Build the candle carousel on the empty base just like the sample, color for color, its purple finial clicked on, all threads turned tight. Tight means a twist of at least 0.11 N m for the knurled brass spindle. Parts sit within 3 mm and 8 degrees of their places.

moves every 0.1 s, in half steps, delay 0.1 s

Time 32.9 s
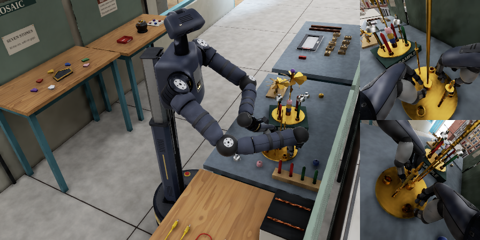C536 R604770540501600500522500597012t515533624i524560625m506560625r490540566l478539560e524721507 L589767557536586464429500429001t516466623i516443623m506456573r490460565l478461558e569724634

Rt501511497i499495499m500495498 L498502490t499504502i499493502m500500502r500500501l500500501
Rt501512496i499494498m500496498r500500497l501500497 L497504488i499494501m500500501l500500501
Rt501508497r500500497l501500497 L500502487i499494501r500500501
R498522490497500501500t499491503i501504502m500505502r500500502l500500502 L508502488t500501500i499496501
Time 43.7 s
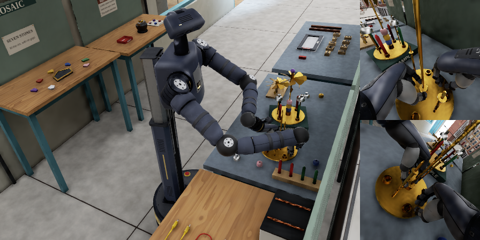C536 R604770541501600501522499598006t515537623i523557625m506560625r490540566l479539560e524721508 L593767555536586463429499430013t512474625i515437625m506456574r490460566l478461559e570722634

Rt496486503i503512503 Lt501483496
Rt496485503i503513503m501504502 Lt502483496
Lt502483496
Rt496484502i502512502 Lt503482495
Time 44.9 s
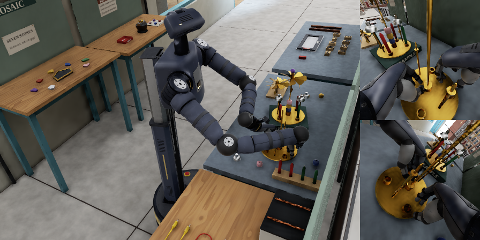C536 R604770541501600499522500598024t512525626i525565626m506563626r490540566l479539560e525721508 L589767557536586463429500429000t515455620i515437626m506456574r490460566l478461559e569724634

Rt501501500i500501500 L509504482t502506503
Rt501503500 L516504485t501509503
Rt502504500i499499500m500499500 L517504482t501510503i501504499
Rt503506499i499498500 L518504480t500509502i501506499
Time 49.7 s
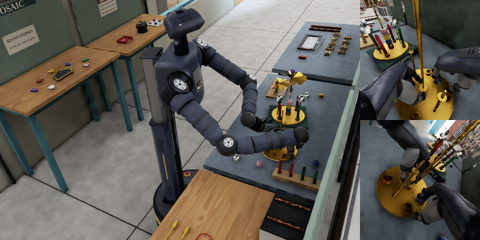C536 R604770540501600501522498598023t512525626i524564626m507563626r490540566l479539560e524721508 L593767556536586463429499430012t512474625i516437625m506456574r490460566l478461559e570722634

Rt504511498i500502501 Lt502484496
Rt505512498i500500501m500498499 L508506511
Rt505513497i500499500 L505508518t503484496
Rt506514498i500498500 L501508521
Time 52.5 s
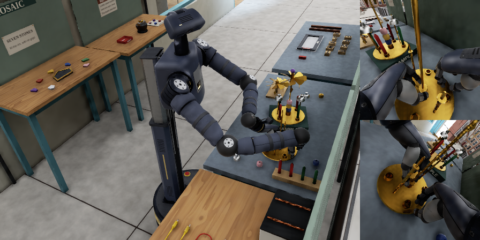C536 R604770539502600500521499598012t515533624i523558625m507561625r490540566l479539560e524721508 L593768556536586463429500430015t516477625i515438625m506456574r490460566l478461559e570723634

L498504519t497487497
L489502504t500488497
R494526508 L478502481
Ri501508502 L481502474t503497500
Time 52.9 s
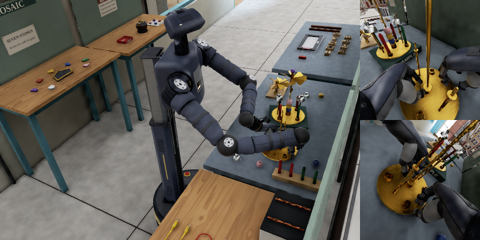C536 R604770539502600500521500598013t515532625i524559625m506560625r490540566l479539560e524721508 L591768558536586464429500429003t511464622i515437625m506456574r490460566l478461559e570724636

L498502481t503505502
Ri501508502 L509502486t502506503
L516502485t502506502
L517502482i501506499
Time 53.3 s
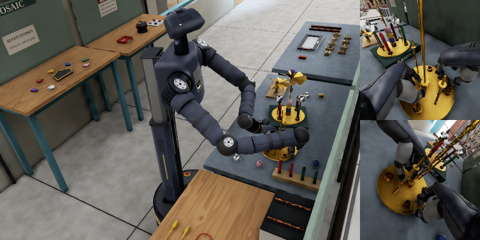C536 R604770539502600500521500598013t514532625i524560625m506560625r490540566l479539560e524721508 L590768555537586465430500428009t514468624i514432626m507456574r490460566l478461559e567724632

Ri502509503 L517502479i501508499e503488488
L511502481i502511499
L510502483i502513498
Rm500499500 L508502484i502514497
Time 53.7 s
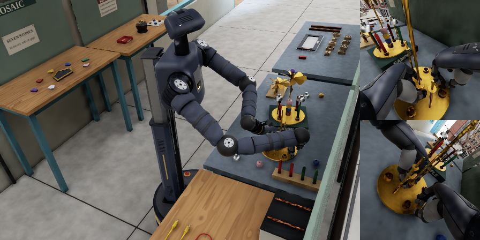C536 R604770539502600500521499598012t515533625i524560625m506560626r490540566l479539560e524721507 L593768552537586464430501429012t515470625i514429627m507456574r490460566l478461559e568722630

R493526510 L508500484i502515497
Ri501509502 L514500498i501513497
R493524510m500499500 L526500521
Rt511521492i501509502m500500499 L525500527
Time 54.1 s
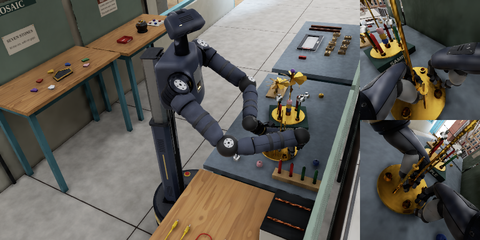C536 R604770539502600500522499598011t515534624i524561626m506560626r490540566l479539560e524721507 L595768551536586464429500429005t515470625i516443624m507457573r490460566l478461559e567722628

Rt503504498 L513502524i500499500
R496524505t494488504i502511503 L498502514i499494501
Rt492487504i502512503 L492502512t498498499i499492501
Rt494489503i503513503m500501501 L490502513i499494502
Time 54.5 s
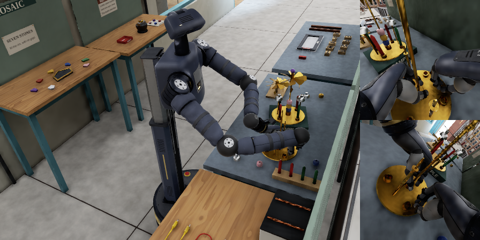C536 R604771540501600501522499598002t520542622i523557624m506559625r490540566l479539560e524721508 L596768555537586463429500429009t519473625i516442624m506456574r490460566l478461559e570722633

Rt496493502i503514503 L489504515t494495498i499496501
Rt496493502i503515503m500502501 Lt492493498
Rt495492502 L498504510t491492498
Rt495491502i503515503m501503501 Lt491490498
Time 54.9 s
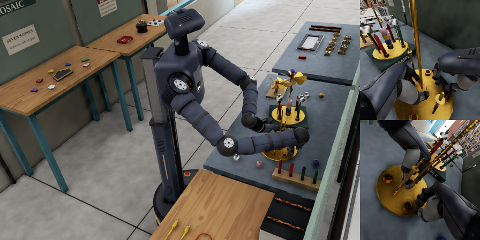C536 R604770540501600501522499598005t518539623i523558624m506559625r490540566l479539560e524721508 L594768556536585463429500429014t519476625i515437625m506456574r490460566l478461559e570723634

Rt495489503i503515504 Lt491488497
Rt494488503 Lt491490497i500497500
Rt494488503i503516504 L504504506502494501500t492493497i500494500
Rt494488502m500502501 L501506503502486501500t492493497i500495500
Rt495488502m499500500 L501506498500482500500
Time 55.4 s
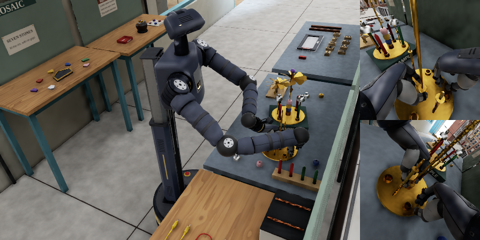C536 R604770540501600501522499598008t516537624i523559625m507561625r490540566l479539560e524721508 L594768556537586463430500429015t514476625i515435625m507456574r490460566l478461559e569723633

Rm500499500 L501504494500482500500t500493498
Rt496490501i503515502 L500504491502482501500t502495499e483494470
Rm500499500 L499504493502480501500t504497499
Ri503514502 L501504494500486500500
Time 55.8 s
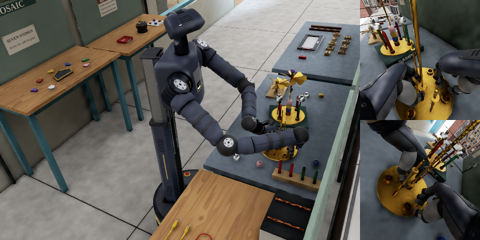C536 R604770540501600500522499598014t514532625i524561626m507561626r490540566l479539560e524721508 L593768555541586469440500420013t509471623i515432625m506456574r490460566l478461559e565723628

Lt505500500
Rt498496501i503511502 Lt504501501
Rt499498501 Lt504502501
Rt503506500i502511502 Lt503502501
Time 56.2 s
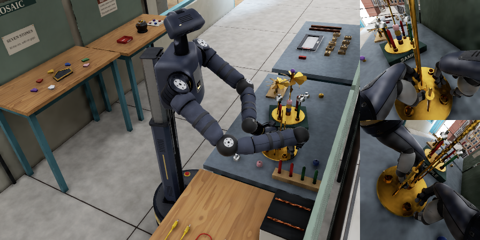C536 R604770540501600501522499598021t511525625i524562626m506561626r490540566l479539560e524721508 L593768554543586472445500416013t514471623i515431625m506456574r490460566l478461559e564723625

Rt503507499i502511502 Lt501503501
Rt503506499i502510502
Rt503507498 L504504500t499502501
Rt504508498i501509502
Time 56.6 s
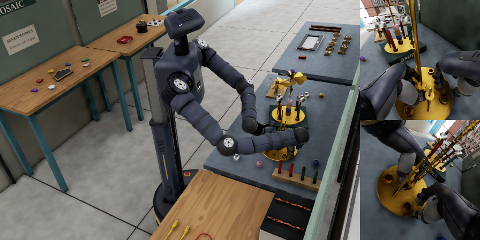C536 R604770540501600501522499598019t512528625i525563626m506561626r490540566l479539560e524721508 L593768554543586472445500416016t516474624i515431625m506456574r490460566l478461559e564723625

Rt504509498i501508502m500499499
Rt505509498
R497526501t506510498i501507502
Rt506511498 Lt500494500i500505500
Ri500506502m500500501
Rt507512498i500505502 Lt500494500i500502500
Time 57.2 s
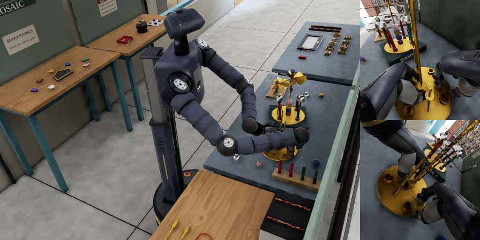C536 R604770540501600501522498598018t512529625i525563626m506560625r490540566l479539560e524721508 L593769554543586472445500416013t515472625i515433626m507456574r490460566l478461559e564723625

Rt507513497i500504501 L504502497t500498499i500502499
Rt508513497 Lt500491497i501511497m500500499r500500499l501500499
Rt508514496i500503501 Lt501483494i502519494m500500497r500500497l501500497
Rt509514496i500502501 Lt502479493i504523492
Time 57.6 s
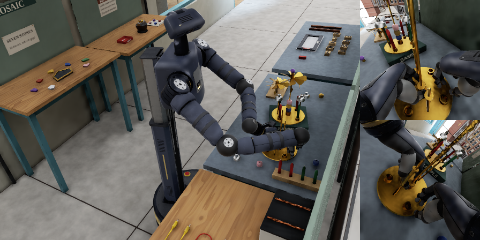C536 R604770540501600501521499598017t512530625i524564626m506560626r490540566l479539560e524721508 L593769554543586472445500416010t515470624i515434625m507456574r490460565l479461559e564723625

Rt509515496i499501501 Lm500500497r500500497l501500497
Rt510515496i499501501 L503502499500502500500m500500497r500500497l501500498
R496526503t510516495i499500500 L504502500500510500500m500500497r500500497l500500498
Rt510517495 L504500502500518500500m500500497r500500497l500500498
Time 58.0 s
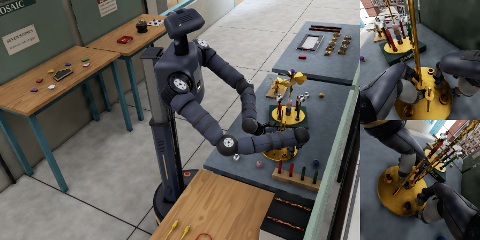C536 R604770540501600501521498598017t512530625i524563627m506560626r490540566l479539560e524721508 L593769554543586471444500417009t515469624i516434625m507456569r490460561l479461555e564723625

Rt511517495i499499500 L504500502500522500500
Rt511517495i499498500 L506500501500524500500m500500497r500499497l500499498
Rt512518494i499497500 L504500500500524500500
Ri499496500 L504500500500522500500t500480493i503521493m500500497l500499498
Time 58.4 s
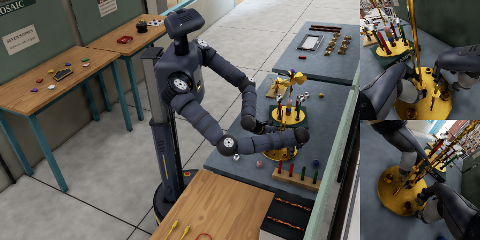C536 R604770540501600501521499598017t513530625i524564626m506560626r490540566l479539560e524721508 L593769555538586465432500427009t517469624i516435625m507456566r490460558l479460553e567723630

Rt512519494 L504500502500522500500m500500497r499499499l500499499
R497524501t505509497i499496499 L504500502500522500500e520490527
Rt494491504m500501500 L504500502500522500500
Rt492488504 L504500502499522502500t497479492m500499500r500499499l500499499e511504532
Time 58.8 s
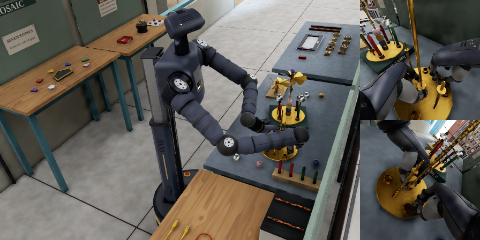C536 R604770541501600502521498598000t523546620i523559625m506559625r490540566l479539560e524721508 L593769555532586459421501439009t518470624i515436625m507456563r490459557l478459552e571723636

R497524492t494490503i500501500 L504500502501522503500e506514534
Rt497494501 L504500502500520500500
Rt497494501 L502500501500512500500
Rt496493502i500501501
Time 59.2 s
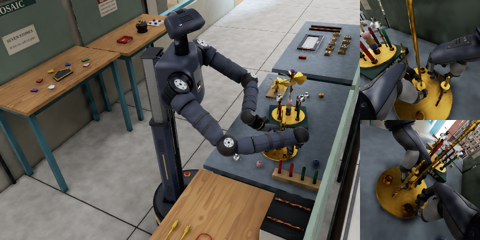C536 R604770541501600502522498598006t518538623i523559625m506560625r490540566l479539560e524721508 L593769555526586456413500450010t518470624i515436625m507455563r490458556l478458551e573724641

Rt496492502m500502501
Rt495492502i500502501
R499518493t495491502 Lt497486496i502513496r500499500
R499502497t495490502 L503500499t499497499i500503499r500499500
R500484500499500502500 L503500499500498500500t500501500i500499500r500501500
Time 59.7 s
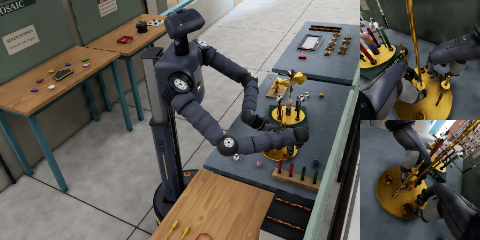C536 R604770541500600501522499598009t516536624i523559625m506560625r490540566l479539560e524721508 L593769555525586455413501451010t518470624i515436625m507455563r490458556l478458551e573724642

R503462499502502501500t497492501 Lt500502500i500497500r500501500
R508450497501510503500t501501500m500499500 L499500502500498500500t501503500i500496500
R516464490503528508500t503505499 L499502502500498500500t500506500i500495500m500500501r500500501l500500501
R524482482505542513500 L497500501500498500500t499508500i500494501m500501505r500500503l500501504
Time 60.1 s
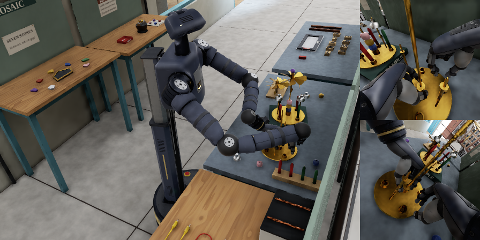C536 R605763540498600502527499596017t513529625i523561626m506561626r490540566l479539560e525719507 L594769554526586456413501450015t518473625i515432625m507455563r490458556l478458551e573724642

R530490474506552516500 L498490499t498506500m500500506r500501503l501503504
R535488472508556515500e503486495 L493482501500498500500t498504500i500497500m499500506r500501506l500501504
R535490472511558514500t500501500 L481484509501498498500t498501500m499500505r500501505l500500502
R533492471511558514500 L470490521501496498500i500499500m500501505r500500504l500500502
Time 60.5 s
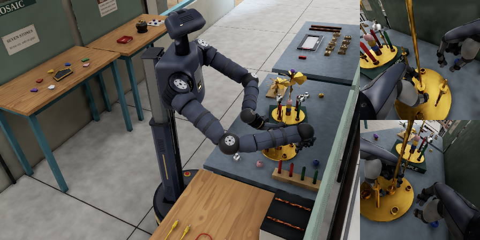C536 R611760535489599510562499578013t515533624i523561626m506560626r490540566l479539560e526717506 L592766555527586456414501449025t516480625i515427625m506455570r490460562l478460555e573723641

R532494471512558512500 L469494547499494497500t499500500m500500502r500500502
R532494471514560509500 L474492574499494497500m500500502r500500502l501500502
R532496471516560508500 L483486598496494498500m500500501r500500502e518506579
R531494472516558508500 L491480613496494500500l500500502e521498596
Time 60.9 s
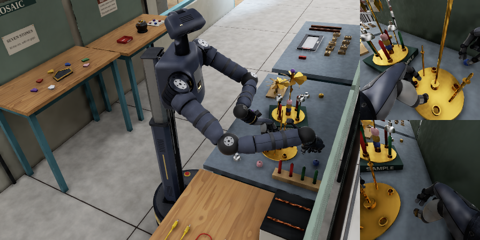C536 R618759529488596525590499544012t515533624i523561626m506560626r490540566l479539560e525716505 L586764567530585457416502446025t515481625i515426626m506456573r490460565l478460557e573726648

R531494472517556506500 L501478620496494500500e518492608
R530496474516552503500 L505480622497494501500e511490613
R527500475513540501500 L507480621497494501500l501501501e503484616
R523506480508526502500 L514482620496492500500e495478624
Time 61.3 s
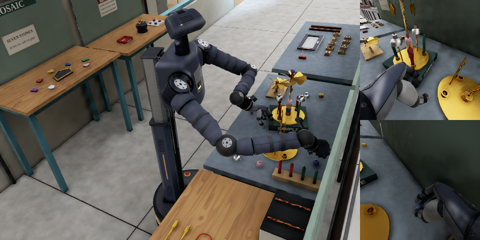C536 R625758524498591540600500506012t515533624i523561626m506560626r490540566l479539560e523717504 L587759592532584455418500442025t515481625i515426626m506456574r490460566l478460559e577724670

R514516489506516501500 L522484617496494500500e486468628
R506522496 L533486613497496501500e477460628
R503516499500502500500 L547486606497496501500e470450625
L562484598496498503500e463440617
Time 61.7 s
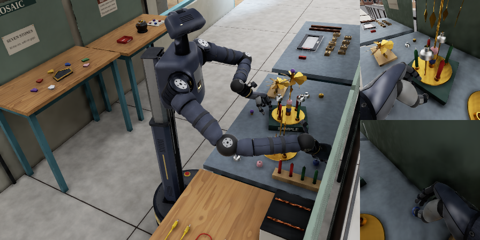C536 R628761522501590544600501496012t515533624i523561626m506560626r490540566l479539560e524718505 L593756617533582454421498439025t515481625i515426626m506456574r490460566l479461560e575718697

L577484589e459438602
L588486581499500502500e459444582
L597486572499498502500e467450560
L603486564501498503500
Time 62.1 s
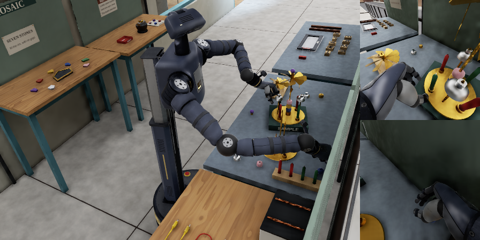C536 R628761522501590544600501496012t515533624i523561626m506560626r490540566l479539560e524718505 L610753635532582453421496439025t515481625i515426626m506456574r490460566l479461560e566705720

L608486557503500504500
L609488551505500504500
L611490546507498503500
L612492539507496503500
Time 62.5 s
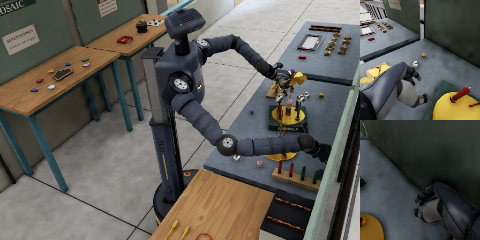C536 R628761522501590543600501496012t515533624i523561626m506560626r490540566l479539560e524718505 L630751646530584454422495438025t515481625i515426626m506456574r490460566l479461560e563699725

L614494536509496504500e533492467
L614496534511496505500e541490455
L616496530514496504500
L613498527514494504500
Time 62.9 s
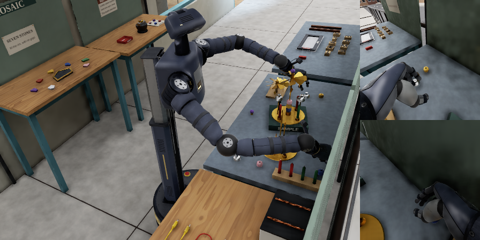C536 R628761522501590543600501496012t515533624i523561626m506560626r490540566l479539560e524718505 L655749655528587460423496436025t515481625i515426626m506456574r490460566l479461560e570697719

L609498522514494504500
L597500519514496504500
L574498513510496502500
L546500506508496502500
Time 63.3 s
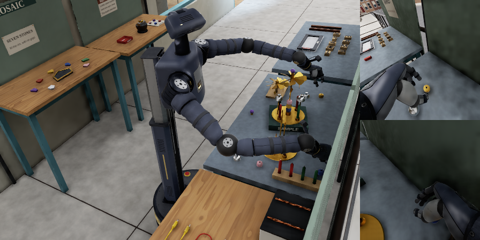C536 R628761522501590543600501496012t515533624i523561626m506560626r490540566l479539560e524718505 L680749661525592470425499433025t515481625i515426626m506456574r490460566l479461560e579697703

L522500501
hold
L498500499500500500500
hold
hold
